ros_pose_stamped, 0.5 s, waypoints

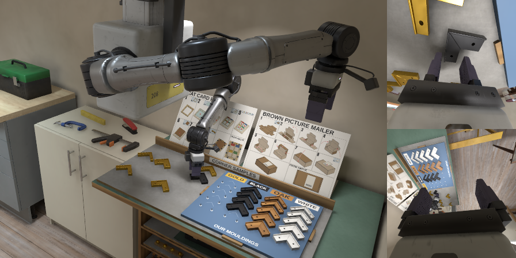R 584 -35 589, 0 0 -100, 0 -100 0, 94. L 67 271 55, 0 0 -100, 71 -71 0, 40. Base. Camera 732 -906 902, -46 78 -43, 84 53 7
right_pose: {position: {x: 0.5836, y: -0.0353, z: 0.5887}, orientation: {x: -1.000, y: 0.000, z: 0.000, w: 0.000}}
right_gripper: {position: 0.0940}
left_pose: {position: {x: 0.0673, y: 0.2710, z: 0.0548}, orientation: {x: -0.924, y: -0.383, z: -0.002, w: 0.002}}
left_gripper: {position: 0.0402}
base: {forward: 0.0000, left: 0.0000, turn_left: 0.000}

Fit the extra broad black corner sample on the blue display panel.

right_pose: {position: {x: 0.5836, y: -0.0354, z: 0.5885}, orientation: {x: -1.000, y: 0.000, z: 0.000, w: 0.000}}
left_pose: {position: {x: 0.0665, y: 0.2707, z: 0.0278}, orientation: {x: -0.924, y: -0.383, z: -0.001, w: 0.002}}
